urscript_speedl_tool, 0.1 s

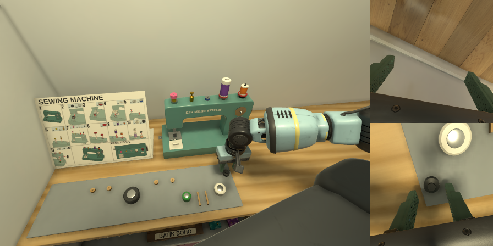R 171 568 346, 0 100 0, -99 0 -14, 43. L -318 1017 -243, -12 99 -2, 37 3 -93, 110. Base. Head -22 43. Camera 1389, 0 68 73, 100 0 0

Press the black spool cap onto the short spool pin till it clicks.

speedl(in_tool([-0.005, -0.002, 0.071, 0.00, 0.00, 0.00]), a=5) # right
rq_move(156) # right
speedl(in_tool([0.000, 0.000, 0.000, 0.00, 0.00, 0.00]), a=5) # left
rq_move(0) # left
set_base([0.000, 0.000, 0.00])
set_head([0.00, 0.00])
